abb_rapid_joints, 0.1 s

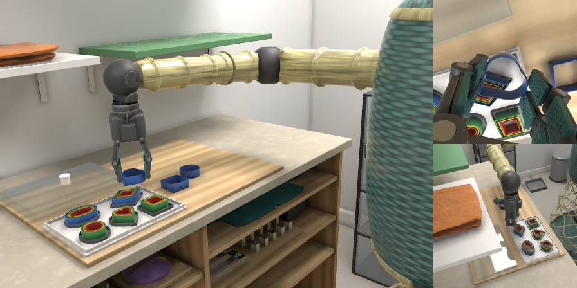R joints 87 20 94 94 -92 -94 -59, 740 80 81, 0 -1 -100, -73 -68 1, 54. Torso joints 557. Camera 47 834 469, 49 -82 -31, -86 -50 -4
MoveAbsJ [87.4,20.3,94.3,94.0,-92.3,-94.0,-59.1], vmax, fine, tool0;
g_MoveTo 54.3;
Set_torso [556.8];

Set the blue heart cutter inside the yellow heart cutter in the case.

MoveAbsJ [87.2,18.3,94.4,94.7,-92.2,-93.7,-73.5], vmax, fine, tool0;
g_MoveTo 49.6;
Set_torso [557.9];
